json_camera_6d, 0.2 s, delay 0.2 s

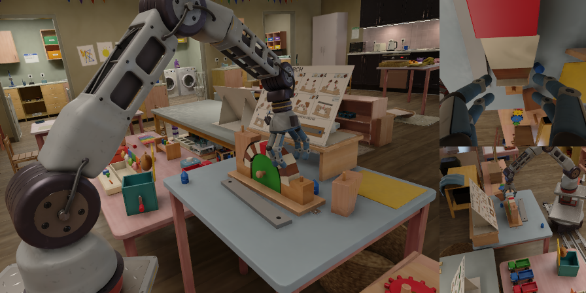R 217 39 883, 19 97 16, 86 -25 45, 69, tips 18 -43 147, 18 42 147, -18 43 147, -18 -42 147. Base. Camera 472, -9 -95 -31
{"arm": {"position": [0.217, 0.039, 0.883], "rotation": [-0.473, -0.056, 0.879, 0.860, -0.245, 0.447], "gripper": 0.069, "thumb": [0.018, -0.043, 0.147], "index": [0.018, 0.042, 0.147], "middle": [-0.018, 0.043, 0.147], "ring": [-0.018, -0.042, 0.147]}, "base": [0.000, 0.000, 0.000]}

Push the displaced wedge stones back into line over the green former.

{"arm": {"position": [0.217, 0.038, 0.882], "rotation": [-0.461, 0.012, 0.887, 0.860, -0.239, 0.450], "gripper": 0.048, "thumb": [0.018, -0.031, 0.147], "index": [0.018, 0.030, 0.147], "middle": [-0.018, 0.030, 0.147], "ring": [-0.018, -0.030, 0.147]}, "base": [0.000, 0.000, 0.000]}
